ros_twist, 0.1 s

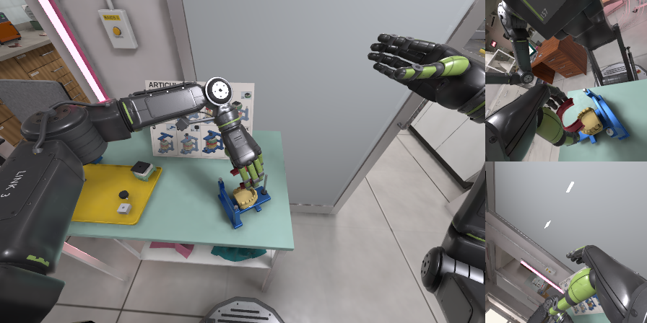R 473 -230 460, 10 99 10, 99 -11 12, 96, tips 15 -12 123, 21 106 124, 4 106 125, -13 107 122, -28 104 102. L 437 27 162, 6 -12 -99, 84 54 -2, 68, tips 15 -6 125, 21 -90 126, 4 -89 125, -12 -84 122, -26 -83 111. Base. Camera 104 3 568, 69 5 -73, 7 -100 0

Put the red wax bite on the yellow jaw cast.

right_twist: {linear: {x: -0.003, y: 0.003, z: 0.002}, angular: {x: 0.00, y: 0.00, z: 0.00}}
right_gripper: {position: 0.096}
right_thumb: {thumb_x: 0.000, thumb_y: 0.000, thumb_z: 0.000}
right_index: {index_x: 0.000, index_y: 0.000, index_z: 0.000}
right_middle: {middle_x: 0.000, middle_y: 0.000, middle_z: 0.000}
right_ring: {ring_x: 0.000, ring_y: 0.000, ring_z: 0.000}
right_little: {little_x: 0.000, little_y: 0.000, little_z: 0.000}
left_twist: {linear: {x: 0.002, y: -0.004, z: -0.147}, angular: {x: 0.00, y: 0.00, z: 0.00}}
left_gripper: {position: 0.054}
left_thumb: {thumb_x: 0.000, thumb_y: 0.000, thumb_z: 0.000}
left_index: {index_x: 0.000, index_y: 0.000, index_z: 0.000}
left_middle: {middle_x: 0.000, middle_y: 0.000, middle_z: 0.000}
left_ring: {ring_x: 0.000, ring_y: 0.000, ring_z: 0.000}
left_little: {little_x: 0.000, little_y: 0.000, little_z: 0.000}
cmd_vel: {linear: {x: 0.000, y: 0.000}, angular: {z: 0.00}}
